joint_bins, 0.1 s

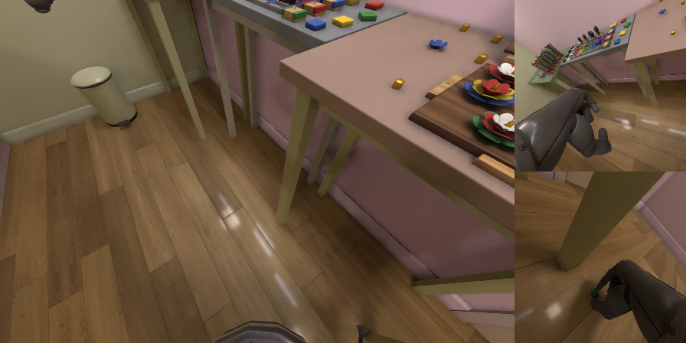R joints 37 20 -106 35 -148 49 10, 147 -369 32, 0 0 -100, -41 -91 0, 10, tips 15 29 124, 15 65 125, 6 43 70, -10 41 63, -21 40 56. L joints 145 43 -51 108 96 -116 55, 482 182 968, -1 0 -100, -98 20 0, 20, tips 16 -22 107, 17 -71 108, 6 -44 74, -10 -41 66, -21 -39 60. Torso joints 13. Base. Head 3 26. Camera 332 5 1013, 57 5 -82, 4 -100 -2

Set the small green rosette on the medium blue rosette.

130 133 127 140 126 133 132 20 128 128 128 128 128 128 128 128 128 128 128 128 128 128 128 128 128 128 128 128 128 128 54 128 128 128 128 128 128 128 128 128 128 128 128 128 128 128 128 128 128 128 128 128
